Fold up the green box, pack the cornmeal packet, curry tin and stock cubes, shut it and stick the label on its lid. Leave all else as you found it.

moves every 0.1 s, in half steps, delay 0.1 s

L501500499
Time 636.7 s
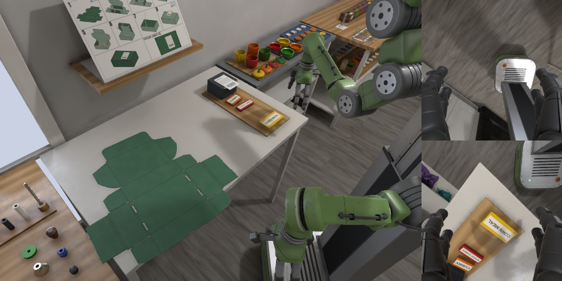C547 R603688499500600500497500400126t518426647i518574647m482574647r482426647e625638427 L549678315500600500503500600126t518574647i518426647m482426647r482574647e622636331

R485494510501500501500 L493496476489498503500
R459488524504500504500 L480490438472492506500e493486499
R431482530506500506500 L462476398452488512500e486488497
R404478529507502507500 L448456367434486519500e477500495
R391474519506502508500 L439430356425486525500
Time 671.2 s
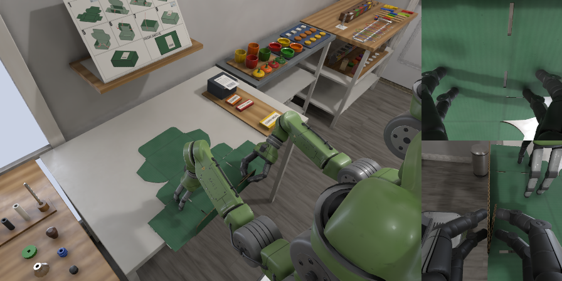C547 R542711404446564446426493567012t519486643i518514643m482513644r482485646e615663374 L490722392492599508429500430126t518571644i518428643m482442646r482556646e535665321

R479464513504484479500t500481502i500526503m500519502r500478499 L467458482510492493500i500520503m500512500r500489500
R473458510514484472500t500481502i500523503m500521502r500473499 L455436483511482486500t500489501i500515501m500505500r500495500
R469452506524482464500i500512502r500477499 L456436482510472479500t500494501i500513501m500505500r500496500
R467456502532488464500i500502501r500485499 L462456482504458470500t500493500i500506500
R466468500537496469500r500498500 L466474483498448462500t500491500i500505500
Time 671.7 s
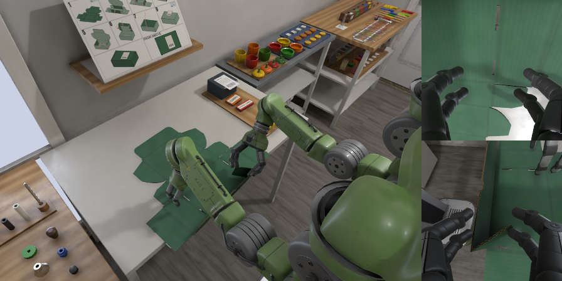C547 R536702407469578446417506556059t519464646i518539646m482535646r482458645e606655381 L482712389501599514439511421086t518554646i518452647m482454647r482545646e530660320

R466484497539506471500i500499500m500501500r500507501e466494489 L467484485494440455500t500498500i500505500m500506500r500494500
R465494496544514476500r500509501e473508479 L466490486493438453500t500489500i500522497m500521497r500480497
R466504492544516478500r500507501e477512475 L467492485493436453500t500498500i500501500m500499500r500501500
R470512490541516481500e486504486 L469492483493436453500t500497500e438474501
R479536487531512486500e489498486 L470492482493436453500m500489501e441496495
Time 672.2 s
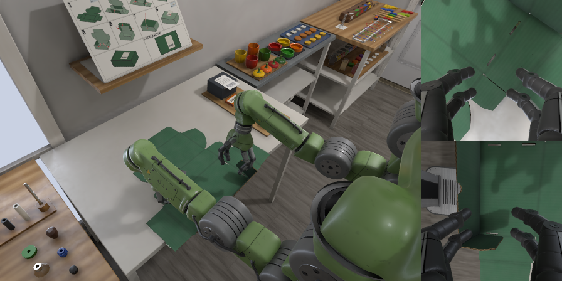C547 R526699408492598485424504565059t519462646i518538647m482538646r482461646e595652376 L473707385535591520505520402063t519543646i518465646m482465646r482535646e509646324

R490564487523506488500e493496490 L470494482493436453500e448504488
R497580492513502490500e497496492 L472494483494436455500i500498500e453504482
R501584493504502493500e494496497 L473494485494436455500e462510476
R501572496500500497500e494496500 L473494485493436453500e469512472
R504554499 L473494482493436453500e477516469
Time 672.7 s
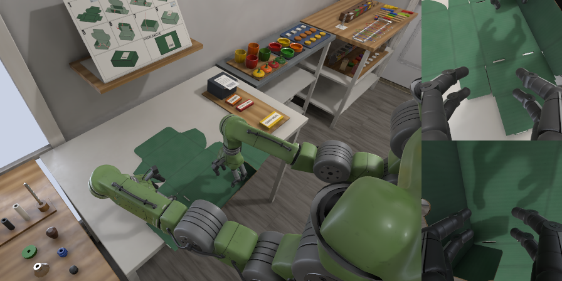C547 R524718405502600499428502569059t519462646i518538647m482538646r482462646e593651374 L465705381554573543564497423070t519543647i518457647m482457646r482543646e498648318

R506530500507500510500e499510501 L474496483494438455500e488518466
R508512494519500521500 L480500486494440458500e500528466
R514508491526500528500i500502501e539516477 L490520496494454466500e507532476
R514510491527500529500i500502501 L503544506497468477500
R511512494527500532500t500498501 L504538510499484490500
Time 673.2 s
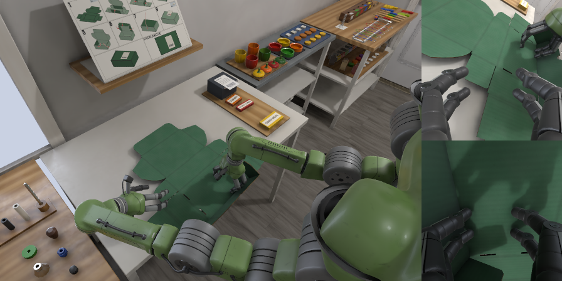C547 R524722405487598513428482567058t519463646i518538646m482538646r482463646e606654367 L459707378551555566586464464070t519543647i518457647m482457646r482543646e498655311

R511512494529500531500r500499502 L503518506500494497500
R510514496527500529500
R508516497527500529500r500499502 L501500501499500501500
R506516497519500521500i500502500
Rr500498502
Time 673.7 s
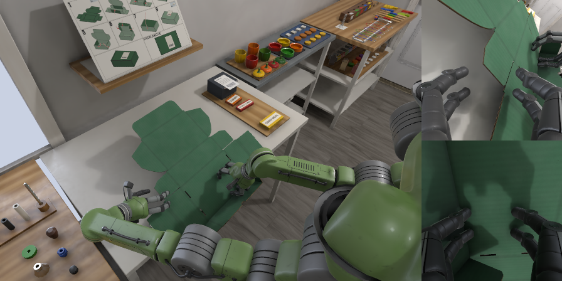C547 R526721404462585537438447558060t519462647i518538647m482538646r482463646e623658360 L460711379549554568587461469070t519543647i518457647m482457646r482543646e498656311

Rt499499500m500500501
hold
hold
Ri500499500r500496503
Ri500499500
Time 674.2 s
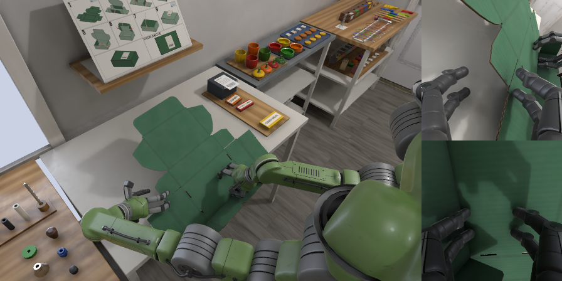C547 R526721403461584538439446557062t518461647i518539647m482538647r482463646e624658360 L460711379549554568587461469070t519543647i518457647m482457646r482543646e498656311

hold
Rt501501500r500495502
hold
L497502506
hold
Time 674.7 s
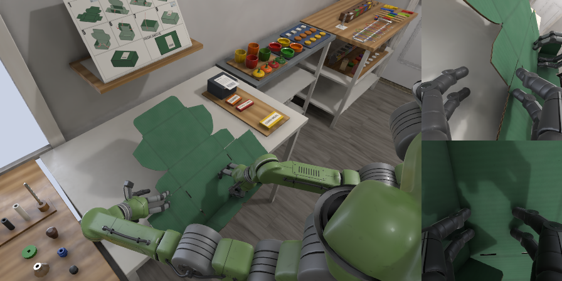C547 R526721403461584538439446557060t519462647i518538647m482538647r482463647e624658360 L459711380549554568587461469070t519543647i518457647m482457646r482543646e498656311

Rm500501500r500494501
hold
hold
L519500527
Rr500494502 L539500552500498500500
